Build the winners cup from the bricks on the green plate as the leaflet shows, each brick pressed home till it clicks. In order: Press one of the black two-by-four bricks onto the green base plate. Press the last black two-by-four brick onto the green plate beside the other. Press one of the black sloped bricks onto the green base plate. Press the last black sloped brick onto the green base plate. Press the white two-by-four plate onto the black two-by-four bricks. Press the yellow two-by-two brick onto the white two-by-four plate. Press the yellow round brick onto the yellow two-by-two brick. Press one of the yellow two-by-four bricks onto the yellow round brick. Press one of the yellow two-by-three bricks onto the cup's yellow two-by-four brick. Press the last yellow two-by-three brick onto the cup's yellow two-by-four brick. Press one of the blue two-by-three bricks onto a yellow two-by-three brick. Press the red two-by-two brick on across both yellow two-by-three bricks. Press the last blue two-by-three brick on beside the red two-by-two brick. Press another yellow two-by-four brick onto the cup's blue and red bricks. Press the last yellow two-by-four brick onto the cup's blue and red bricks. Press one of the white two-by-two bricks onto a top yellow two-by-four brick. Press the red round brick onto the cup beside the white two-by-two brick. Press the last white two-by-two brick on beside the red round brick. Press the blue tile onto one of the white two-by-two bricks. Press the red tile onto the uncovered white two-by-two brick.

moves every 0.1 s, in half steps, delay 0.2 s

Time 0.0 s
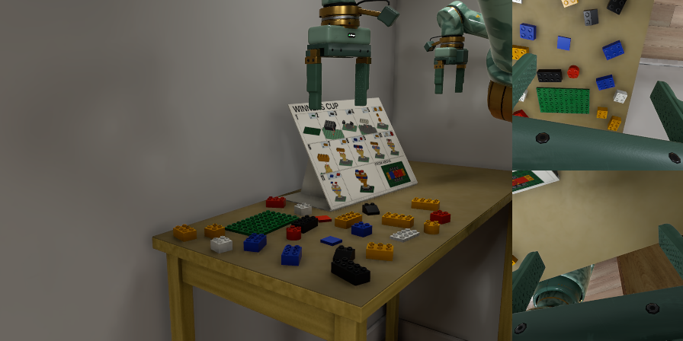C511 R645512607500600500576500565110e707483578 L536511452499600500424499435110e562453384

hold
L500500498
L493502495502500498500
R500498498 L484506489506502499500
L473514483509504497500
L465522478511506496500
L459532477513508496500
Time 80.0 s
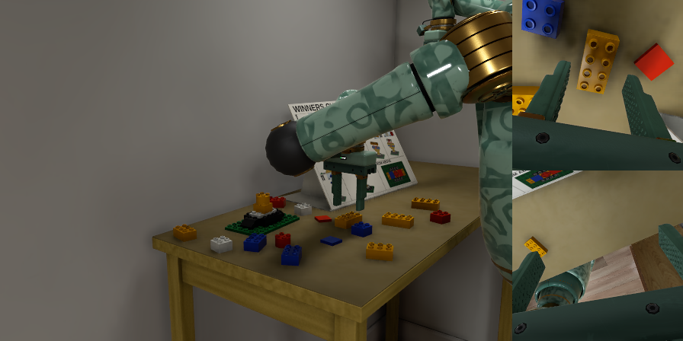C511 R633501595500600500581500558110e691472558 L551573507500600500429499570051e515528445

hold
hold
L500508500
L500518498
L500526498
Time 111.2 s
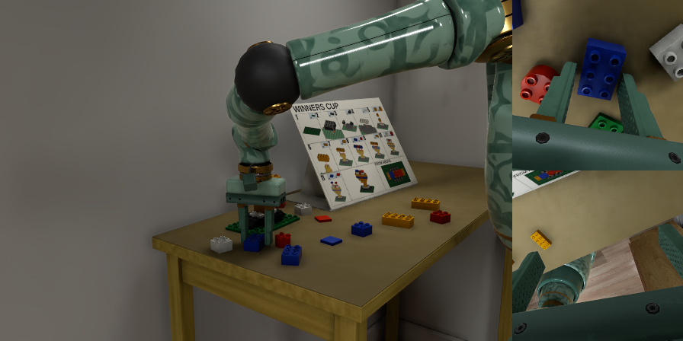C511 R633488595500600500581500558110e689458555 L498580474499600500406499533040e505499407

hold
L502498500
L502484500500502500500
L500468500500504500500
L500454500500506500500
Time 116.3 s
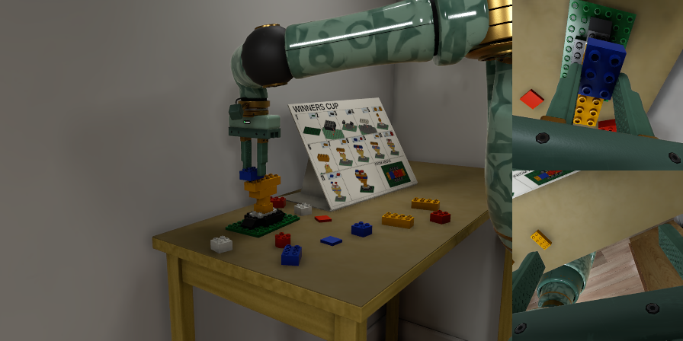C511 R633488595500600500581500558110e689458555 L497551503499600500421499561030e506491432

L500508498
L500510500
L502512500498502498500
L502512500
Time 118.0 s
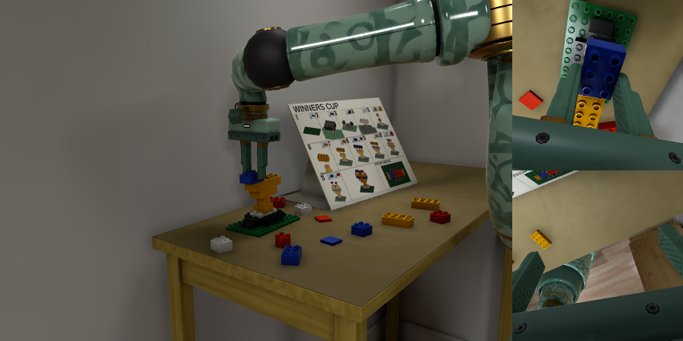C511 R634488594500600500581500558110e689458555 L497553503499600500421499561030e507492432

hold
hold
L500496500
L500484500
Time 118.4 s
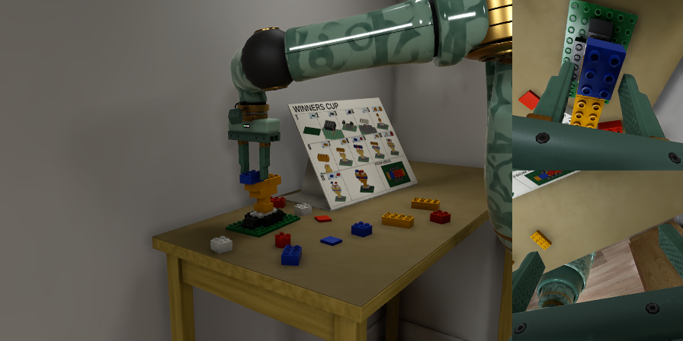C511 R633488595500600500582500558110e689458555 L497553503499600500421499561043e506492432

L502470498
L511466498500502500500e496476497
L520470500500504500508
L536480502500504500500
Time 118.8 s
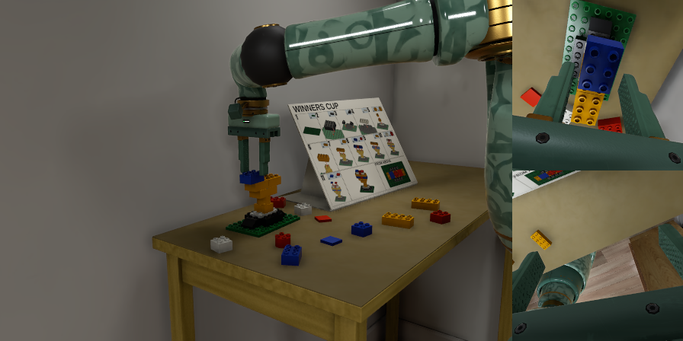C511 R633488595500600500581500558110e689458555 L498549503499600501421499561043e506490431

L554492503500504500500
L571506502500506500500
L583514502500506500500
L593520504500508500500
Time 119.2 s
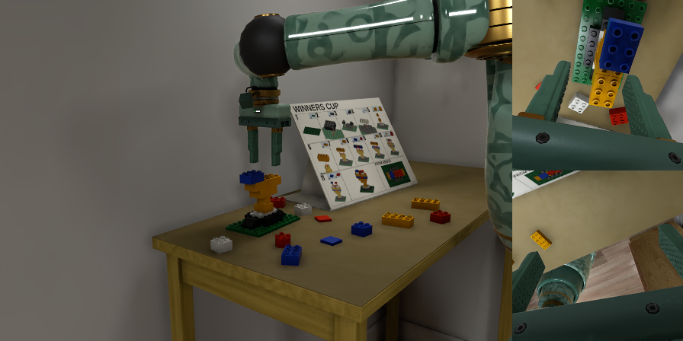C511 R633488595500600500581500558110e689458555 L505545504499600501423499563051e506487431

L599524505498508498500
L601524504498508498500
L601524504500508500500
L601524504500510500500
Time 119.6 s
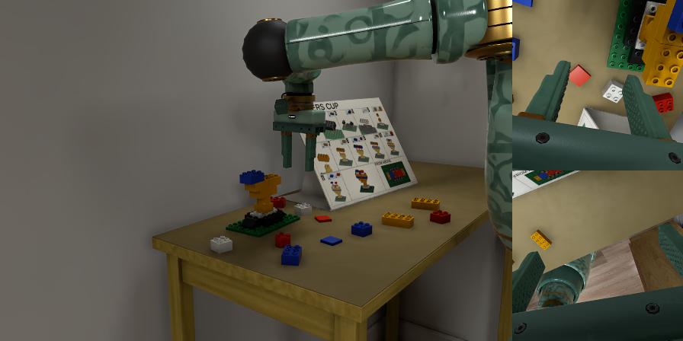C511 R633488595500600500581500558110e689458555 L525549505499600500426499567051e507489435

L601524506500510498500
L601524506500508498500
L601524504500508500500
L599524503500508500500
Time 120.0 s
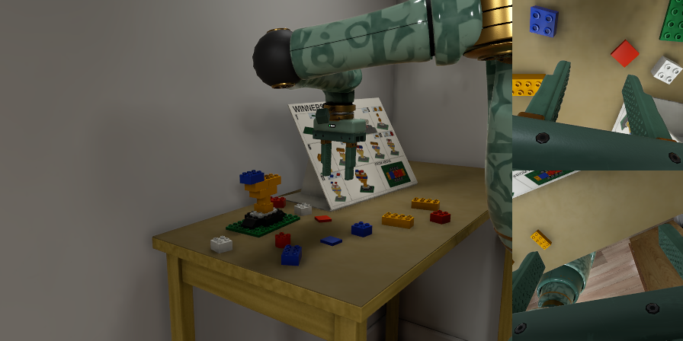C511 R633488595500600500581500558110e689458555 L547555506499600500431499572051e511492444

L601524506500508498500
L601524506500508498500
L599522505500508500500
L599522505500510500500
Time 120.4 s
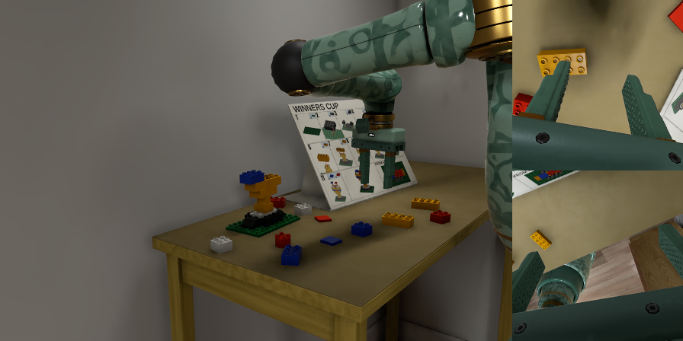C511 R633488595500600500581500558110e689458555 L569561508499600500435499576051e520495457

L595524504500508498500
L587522503500508498500
L573520503502506500500
L555522501502504500500
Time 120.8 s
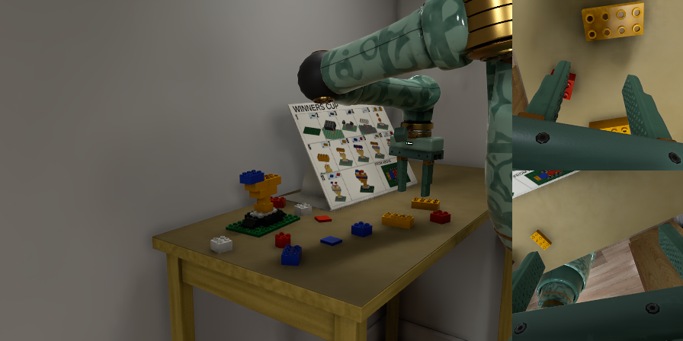C511 R633488595500600500581500558110e689458555 L591566509499600500440500580051e533500469

L536522502500504498500
L520518500
L506514499
hold
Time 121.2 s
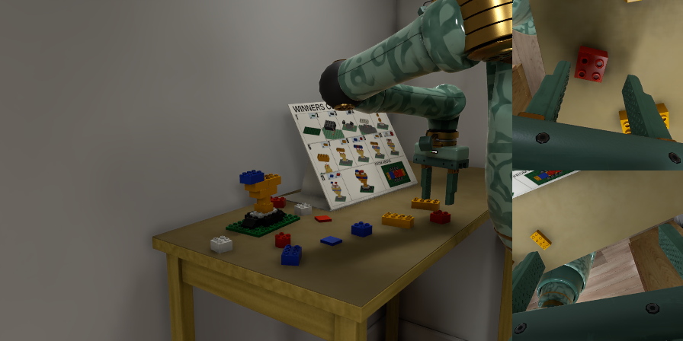C511 R634488595500600500581500558110e689458555 L603571510499600500444500583051e542503474

L500502500
hold
hold
L503508496
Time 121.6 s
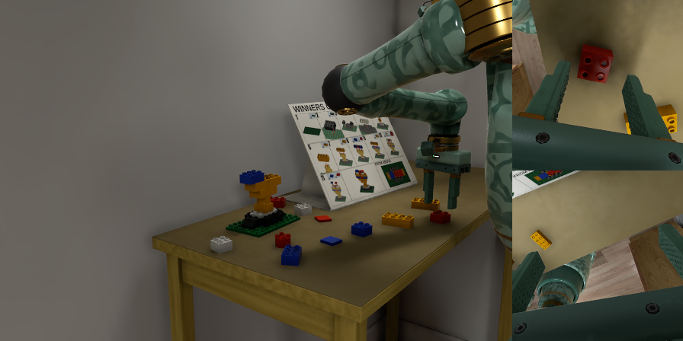C511 R633488595500600500581500558110e689458555 L604573510500600500444500583051e543505474

L503520494
L503528496
L502528498500498500500
L502522498
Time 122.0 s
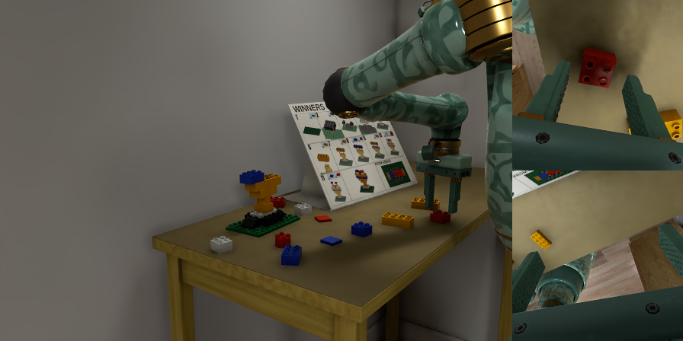C511 R633488595500600500581500558110e689458555 L605576509500600500444500583051e543507474

L500512500e503516494
L500504500
hold
hold
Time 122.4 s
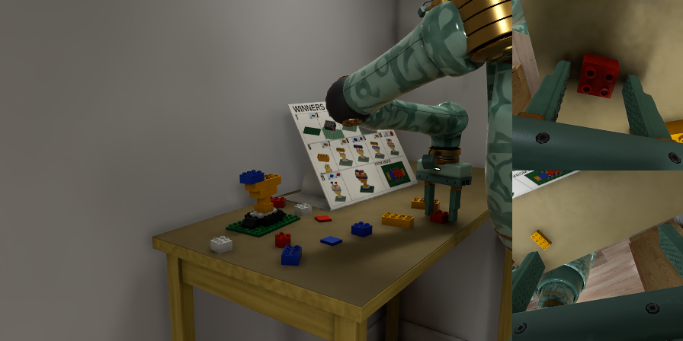C511 R633488595500600500581500558110e689458555 L605580509500600500443500582051e545510473

L500500498502500500460
L500500498502500500460
L500500500500500500460
L500498500500500500490
L500496500500500502490
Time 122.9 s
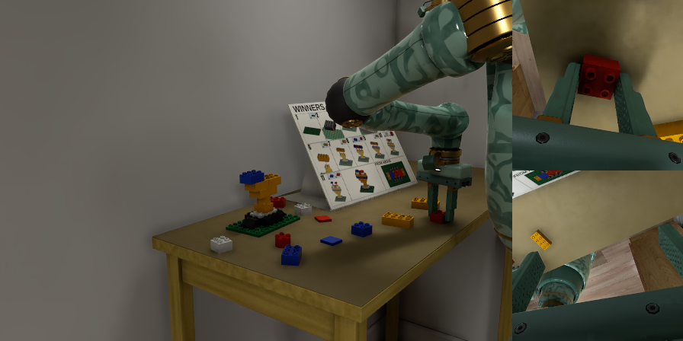C511 R633488595500600500581500558110e689458555 L605580509500600501443499582030e544511472

L496486499500500502490
L492474499
L474468499500496500500
L451468500
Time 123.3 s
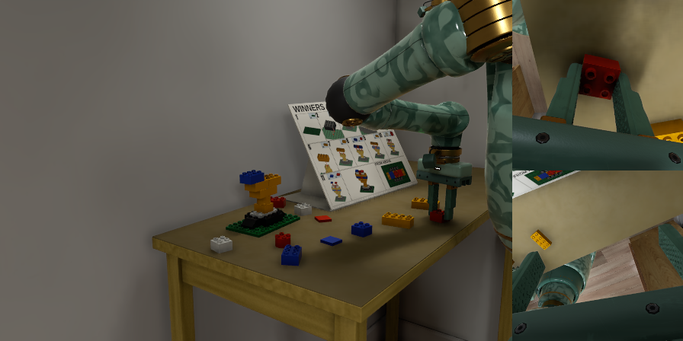C511 R633488595500600500581500558110e689458555 L604579509499600501443499582030e544510473

L429470500500494500500
L413470499498492500500
L405470499498492500500
L402468501500492500500
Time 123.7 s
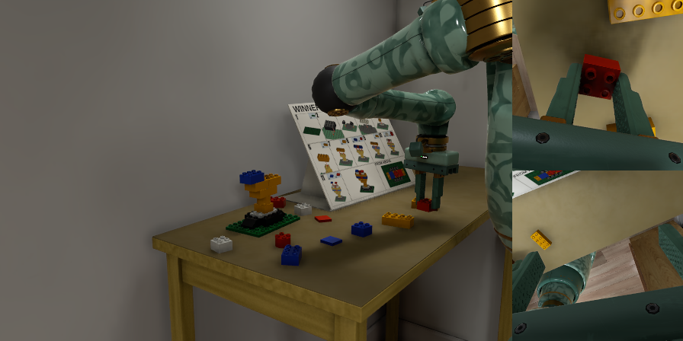C511 R633488595500600500581500558110e689458555 L594572509499600501441499580030e536504470

L402468501500492500500
L402470501500492500500
L402470501500490502500
L402470501500490502500
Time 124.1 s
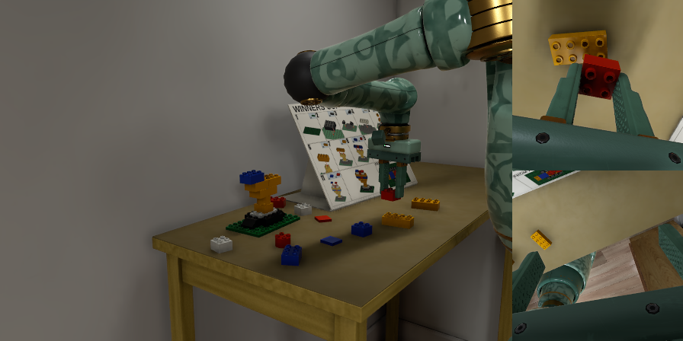C511 R633488595500600500581500558110e689458555 L573565510500600501436499577030e523498459

L402468501500492500500
L403468499500492500500
L400470501500492500500
L400468501500492502500
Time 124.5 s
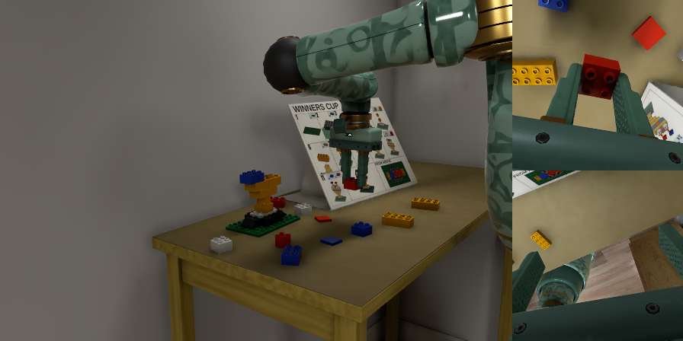C511 R633488595500600500581500558110e689458555 L552559510500600501431499572030e514493449

L402468501500492502500
L404470501500490500500
L404470501500492500500
L409472500500492502500
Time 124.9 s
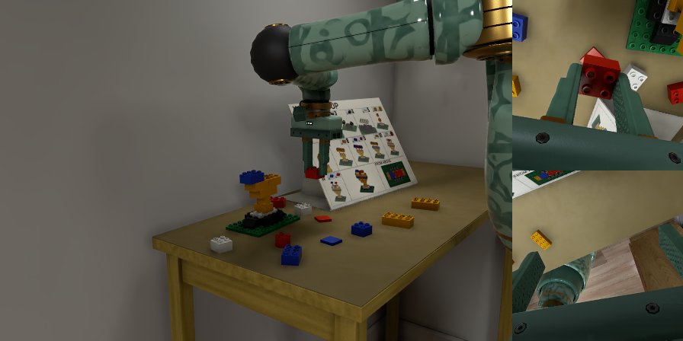C511 R633488595500600500581500558110e689458555 L530552510500600500427499568030e509489441

L423478501500494502500
L435484501502494502500
L453498500
L470510499500496500500
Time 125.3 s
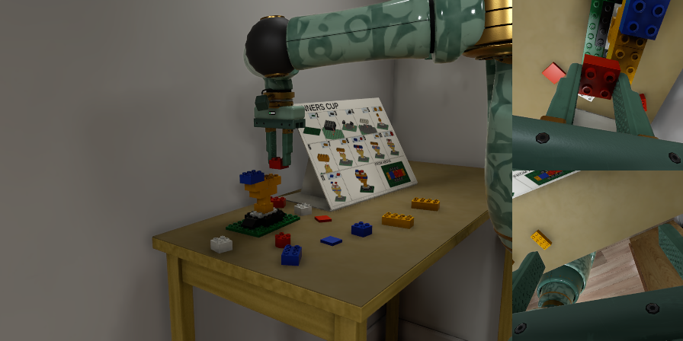C511 R633488595500600500581500558110e689458555 L510546510500600500423500563030e508487438

L488516500
L498514500
hold
hold
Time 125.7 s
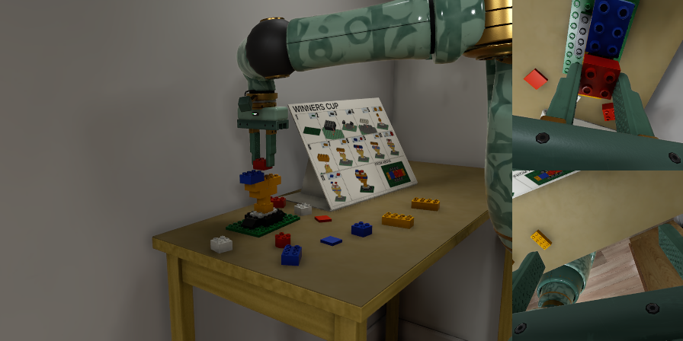C511 R633488595500600500581500558110e689458555 L503548510500600500421500561030e508488438

hold
L500502498500500502500
L500508498
L500512498
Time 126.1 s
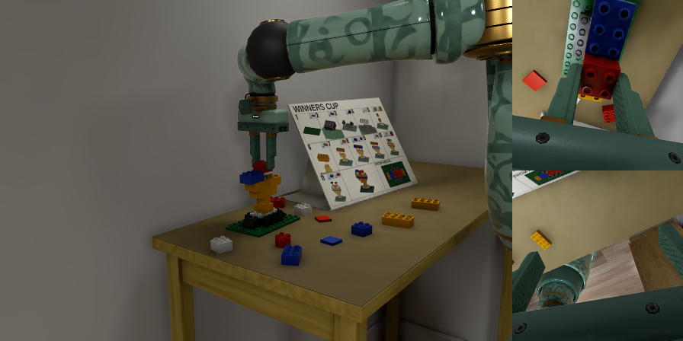C511 R633488595500600500581500558110e689458555 L503549510499600500421499561030e508488438

L500512498
L500510498
L500508498
L500508498
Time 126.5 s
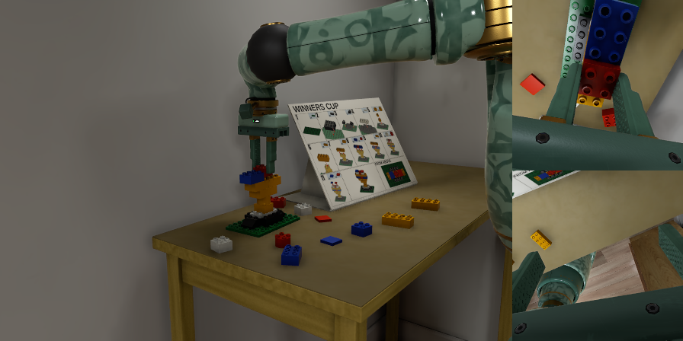C511 R633488595500600500581500558110e689458555 L503551510499600500421499561030e508489438

L500510498
L500512498
L500516498498500500500
L498520498
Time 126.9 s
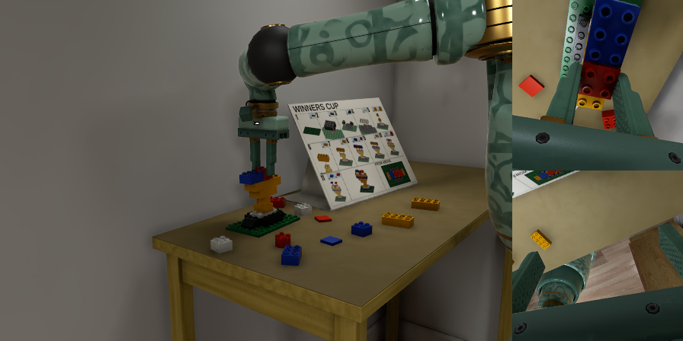C511 R634488595500600500581500558110e689458555 L503552510499600500421499561030e508490438

L499522496498500500500
hold
hold
L500508498
L500500500500500502513
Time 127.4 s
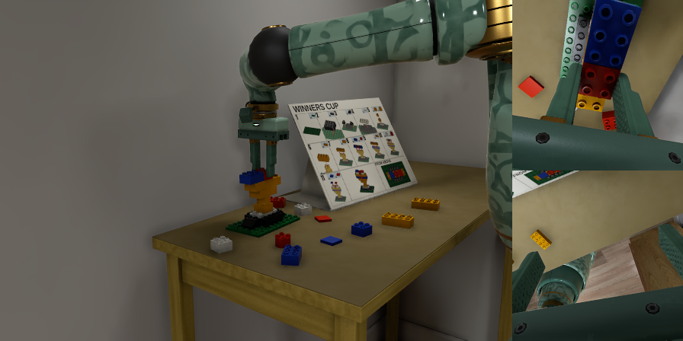C511 R634488595500600500581500558110e689458555 L503553510499600500421499561030e509491438

L500498500
hold
hold
L500496498
